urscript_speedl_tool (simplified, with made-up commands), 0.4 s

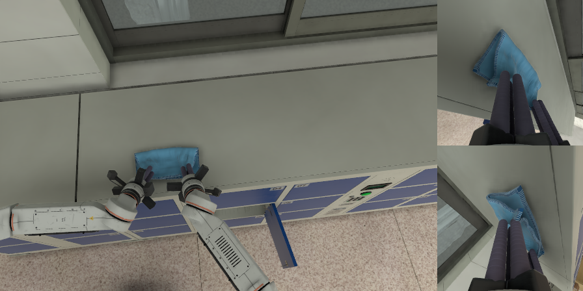R -115 1109 360, -23 66 71, 40 73 -55, 9. L -246 1109 351, 16 66 73, 34 -73 59, 9. Camera 2153, 0 93 37, 100 0 0

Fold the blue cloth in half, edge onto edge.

right: speedl(in_tool([0.004, 0.003, -0.004, 0.00, 0.00, 0.00]), a=5)
right: rq_move(254)
left: speedl(in_tool([-0.003, 0.001, -0.002, 0.00, 0.00, 0.00]), a=5)
left: rq_move(255)
